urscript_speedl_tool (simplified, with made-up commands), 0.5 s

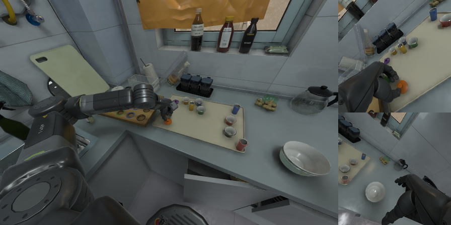R 412 218 100, 0 100 0, 52 0 86, 96, tips 15 -12 123, 21 106 124, 4 106 125, -13 107 122, -28 104 102. L -44 418 398, 0 100 0, -44 0 -90, 23, tips 15 -28 124, 24 -66 126, 6 -66 125, -10 -40 66, -22 -39 60. Base. Head 32 37. Camera 1272, -6 70 71, 100 8 0

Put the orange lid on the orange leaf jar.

right: speedl(in_tool([0.000, 0.000, 0.000, 0.00, 0.00, 0.00]), a=5)
right: rq_move(0)
right: set_thumb([0.000, 0.000, 0.000])
right: set_index([0.000, 0.000, 0.000])
right: set_middle([0.000, 0.000, 0.000])
right: set_ring([0.000, 0.000, 0.000])
right: set_little([0.000, 0.000, 0.000])
left: speedl(in_tool([-0.002, 0.000, 0.025, 0.00, 0.00, 0.00]), a=5)
left: rq_move(195)
left: set_thumb([0.000, 0.000, 0.000])
left: set_index([0.000, 0.000, 0.000])
left: set_middle([0.000, 0.000, 0.000])
left: set_ring([0.000, 0.000, 0.000])
left: set_little([0.000, 0.000, 0.000])
set_base([0.000, 0.000, 0.000])
set_head([0.00, 0.00])
